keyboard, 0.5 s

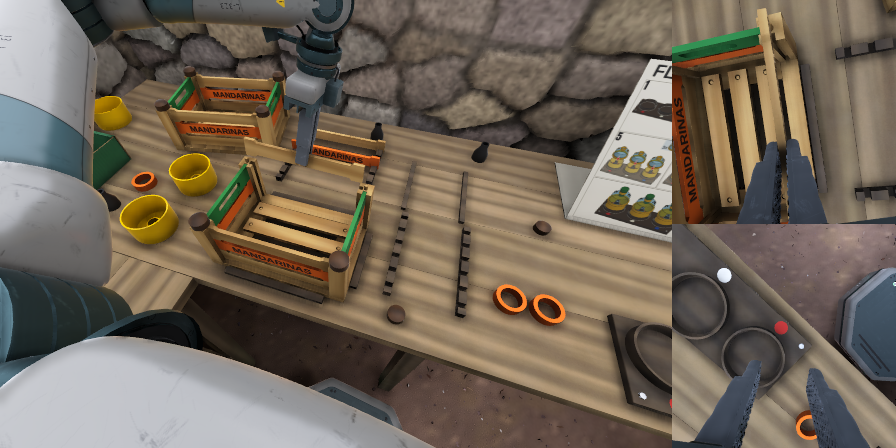R 535 343 54, 0 100 0, -96 0 -29, 46. L -65 385 453, -20 97 -10, 31 16 94, 7. Base. Head 24 53. Camera 561, 0 80 59, 100 0 0

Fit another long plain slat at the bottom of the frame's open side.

L> f1 x7
